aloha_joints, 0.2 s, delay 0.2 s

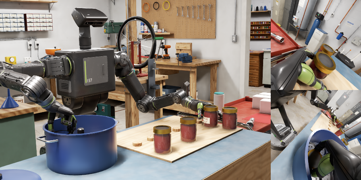R joints 99 80 -104 83 129 -84 -90, 395 -433 991, 1 0 -100, 3 100 0, 64, tips 14 7 125, 24 86 125, 6 86 125, -10 43 56, -22 42 51. L joints 11 27 -3 102 13 -42 90, 601 309 936, 72 -54 -44, -60 -80 1, 96, tips 15 11 124, 23 -104 125, 6 -104 125, -10 -40 66, -21 -39 59. Torso joints 444. Base. Camera 1516 -1179 1383, -68 71 -17, 72 69 -3
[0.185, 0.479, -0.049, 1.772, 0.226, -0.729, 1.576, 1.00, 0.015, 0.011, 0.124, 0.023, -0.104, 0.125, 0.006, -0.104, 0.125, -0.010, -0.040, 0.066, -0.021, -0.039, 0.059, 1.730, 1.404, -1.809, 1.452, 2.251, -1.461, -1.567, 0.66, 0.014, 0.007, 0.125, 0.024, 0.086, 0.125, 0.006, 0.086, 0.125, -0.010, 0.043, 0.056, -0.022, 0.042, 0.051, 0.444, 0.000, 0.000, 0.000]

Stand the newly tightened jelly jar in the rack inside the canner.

[0.186, 0.469, -0.046, 1.774, 0.210, -0.738, 1.580, 0.64, 0.015, -0.010, 0.125, 0.023, -0.082, 0.126, 0.006, -0.082, 0.125, -0.010, -0.040, 0.066, -0.021, -0.039, 0.059, 1.729, 1.403, -1.808, 1.452, 2.248, -1.462, -1.566, 0.77, 0.015, 0.001, 0.125, 0.024, 0.092, 0.125, 0.006, 0.092, 0.125, -0.010, 0.043, 0.057, -0.021, 0.041, 0.051, 0.444, 0.000, 0.000, 0.000]
